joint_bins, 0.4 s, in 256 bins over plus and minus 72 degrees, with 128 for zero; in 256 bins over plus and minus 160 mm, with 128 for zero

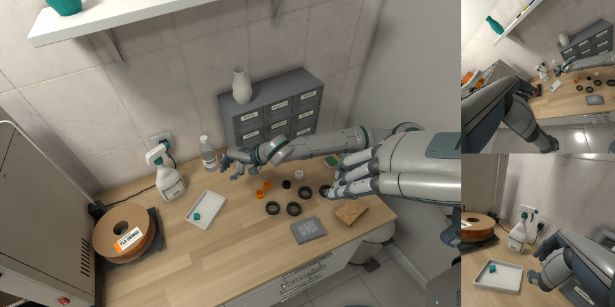R joints 121 34 64 74 -87 -52 85, 752 -136 208, 33 28 -90, 93 -26 26, 28, tips 15 26 122, 21 69 123, 4 69 122, -12 70 119, -27 71 108. L joints 163 11 85 39 4 -153 88, 360 67 596, 0 0 -100, -97 24 0, 93, tips 15 10 122, 21 -103 119, 4 -105 123, -13 -106 119, -28 -102 98. Torso joints 665. Camera 422 270 861, 41 -55 -73, -86 -49 -12

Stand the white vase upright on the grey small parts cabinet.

112 102 130 99 135 122 105 76 128 128 128 128 128 128 128 128 128 128 128 128 128 128 128 128 128 128 127 128 128 128 255 128 128 128 128 128 128 128 128 128 128 128 128 128 128 128 128
